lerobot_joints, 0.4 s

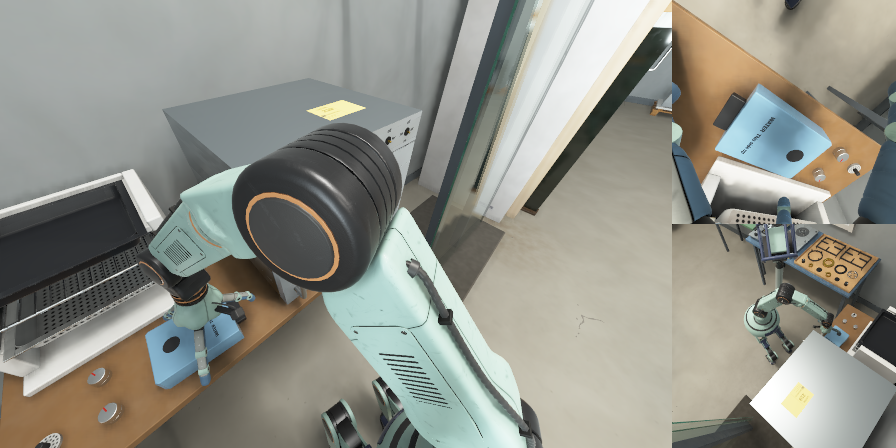R joints -33 23 99 1 46 -74, 393 301 108, -3 12 -99, -28 95 12, 142, tips 0 -109 127, 96 55 129, -96 55 129. Torso joints 158. Base. Head -32 44. Camera 51 167 672, 61 -38 -70, -53 -85 0
{"j1.pos": -33.5, "j2.pos": 23.0, "j3.pos": 99.2, "j4.pos": 0.5, "j5.pos": 46.2, "j6.pos": -73.7, "grip.pos": 100, "thumb_x.pos": 0.0, "thumb_y.pos": -108.7, "thumb_z.pos": 127.2, "index_x.pos": 95.5, "index_y.pos": 55.0, "index_z.pos": 128.7, "middle_x.pos": -95.5, "middle_y.pos": 55.0, "middle_z.pos": 128.7, "t1.pos": 158.1, "forward.pos": 0.0, "left.pos": 0.0, "turn_left.pos": 0.0, "pan.pos": -31.8, "tilt.pos": 44.1}

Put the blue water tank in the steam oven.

{"j1.pos": -33.5, "j2.pos": 22.9, "j3.pos": 99.4, "j4.pos": 0.5, "j5.pos": 46.2, "j6.pos": -73.7, "grip.pos": 100, "thumb_x.pos": 0.0, "thumb_y.pos": -108.1, "thumb_z.pos": 127.7, "index_x.pos": 95.0, "index_y.pos": 54.9, "index_z.pos": 129.3, "middle_x.pos": -94.9, "middle_y.pos": 54.9, "middle_z.pos": 129.3, "t1.pos": 158.1, "forward.pos": 19.0, "left.pos": 52.9, "turn_left.pos": -5.0, "pan.pos": -31.8, "tilt.pos": 44.1}
